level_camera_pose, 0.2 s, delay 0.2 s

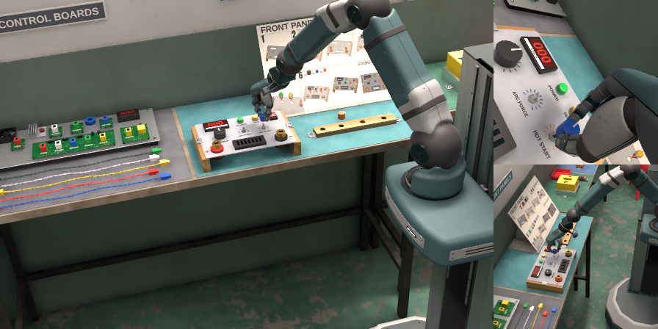R -14 1019 1767, 1 100 0, -62 1 79, 7, tips 17 31 124, 16 63 125, 7 45 63. Base. Camera 1117, -4 56 83, 100 6 0
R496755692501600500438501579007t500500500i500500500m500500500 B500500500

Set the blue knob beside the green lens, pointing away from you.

R497755692501600500438501579000t503520493i503479492 B528500500
